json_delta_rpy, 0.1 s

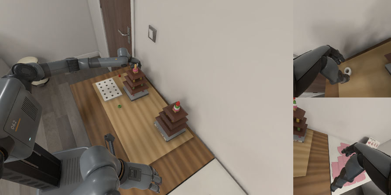R 562 -340 1095, 0 -1 -100, 96 -30 0, 96, tips 17 -13 122, 29 106 123, 6 107 125, -18 107 121. L 713 519 857, 1 1 -100, -87 -49 -2, 45, tips 17 -16 124, 26 -77 125, 6 -77 125, -13 -40 66. Base. Camera 530 -440 1664, 19 61 -77, 97 -24 5

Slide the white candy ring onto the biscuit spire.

{"left": {"position": {"x": 0.5, "y": 0.7, "z": -1.2}}}
